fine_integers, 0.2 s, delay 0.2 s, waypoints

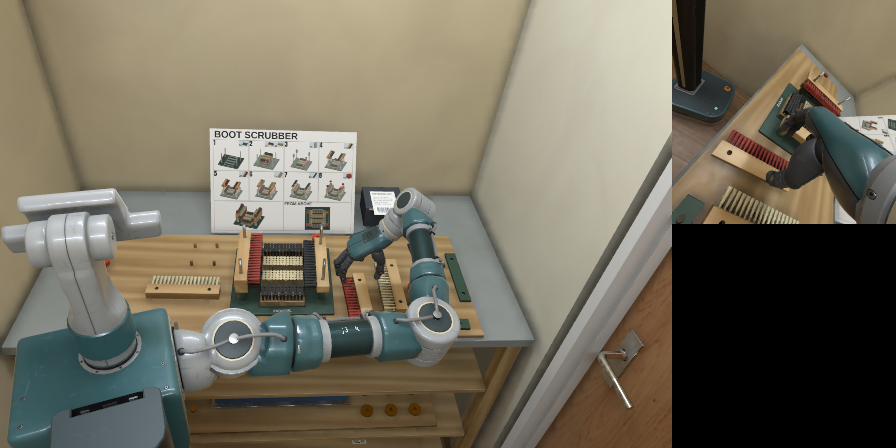R 314 -525 123, 0 0 -100, 23 97 0, 68, tips 15 5 124, 23 88 125, 6 88 125, -10 40 66, -21 39 59. Base. Camera -437 -106 996, 70 -32 -64, -36 -93 7
31436,-52480,12306,-3716,-31194,-75,6769,1492,541,12433,2344,8801,12540,590,8820,12529,-962,4013,6631,-2146,3915,5946,0,0,0

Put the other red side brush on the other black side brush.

31131,-52747,9001,-3722,-31202,-10,6811,1496,475,12432,2342,8818,12540,588,8836,12531,-965,4016,6558,-2130,3917,5954,4,-11,-1
